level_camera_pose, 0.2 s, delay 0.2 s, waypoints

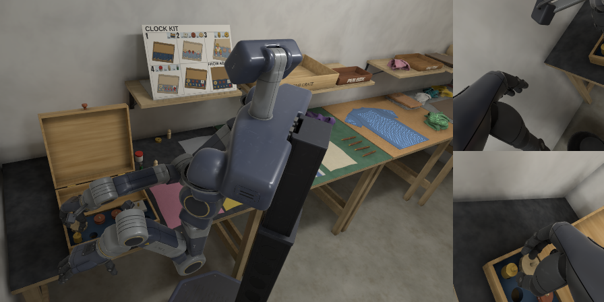R -372 890 692, -3 100 -1, -92 -2 38, 29, tips 15 25 124, 23 68 125, 6 69 126, -10 40 66, -22 39 59. L -241 801 480, 0 100 1, 100 0 6, 96, tips 15 12 123, 21 -106 124, 4 -106 125, -13 -107 122, -28 -104 102. Base. Camera 996, 9 59 80, 99 -15 0
R407722423497600499408498538029t500500500i500500500m500500500r500500500l500500500 L440700370500600501600500506096t500500500i500500500m500500500r500500500l500500500 B500500500

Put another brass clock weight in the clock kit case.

R409722426499600499408499538041t500493500i500507500m500507500l501501500 B500500499
